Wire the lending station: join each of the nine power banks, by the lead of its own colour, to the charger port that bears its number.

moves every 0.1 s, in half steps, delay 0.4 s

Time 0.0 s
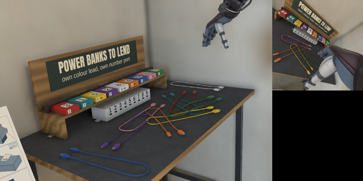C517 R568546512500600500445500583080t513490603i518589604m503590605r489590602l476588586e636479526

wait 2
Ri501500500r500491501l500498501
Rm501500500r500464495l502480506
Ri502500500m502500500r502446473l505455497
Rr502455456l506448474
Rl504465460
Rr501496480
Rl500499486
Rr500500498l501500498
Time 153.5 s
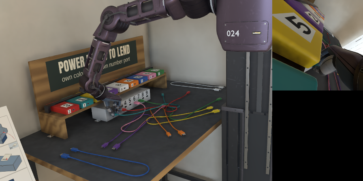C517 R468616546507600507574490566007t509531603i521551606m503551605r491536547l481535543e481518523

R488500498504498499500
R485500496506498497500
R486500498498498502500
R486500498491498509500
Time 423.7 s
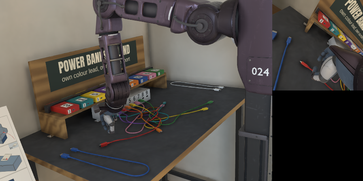C517 R467613490500600499452501588011t515523590i514556591m506536562r492534555l482532550e484503474

R498510488511498506500
R497516478518498509500i501495500
R496522474522496513500t500499500i500499500
R496522476520496511500t500501499i500497499m500500499r500500499l500501499
R497520482515498508500t500497500i500499500m500501500r500500501l500501500
R500520490509498505500t500502499i500496499m500500499r500500499l500500499
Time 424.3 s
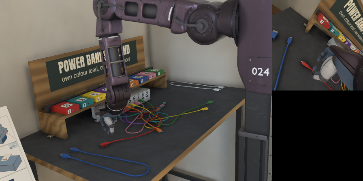C517 R467615489497600505451494587005t515527590i515553591m506536562r492534555l482532550e483508474

R501522494t500499500i500500501m500500501r500500501l500500501
R502518498t500504499i500497499m500500499r500500499l500500499
R502512500t500500501i500501500m500500501r500500501l500500501
R500508500t500501501i500501501
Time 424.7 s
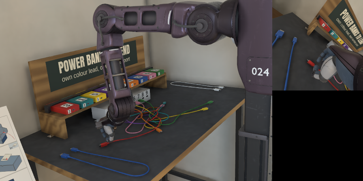C517 R465619485490598518450480584004t515526590i515551591m506537562r492534555l482533549e482518474

R498502502
R497498507
R495496509i500501500
R495498509
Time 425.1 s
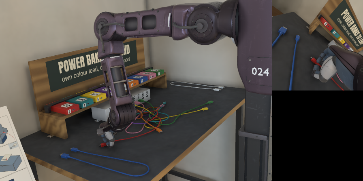C517 R466623485490598518450479584002t515528590i515549591m506536562r492534555l482533549e482521474

R495500507
R495502507
R495504507
R497506507
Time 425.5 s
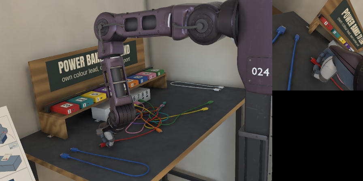C517 R464623487490598518450479584003t515528591i515551592m506536562r492534556l482533550e482521475

R499506504
hold
hold
hold
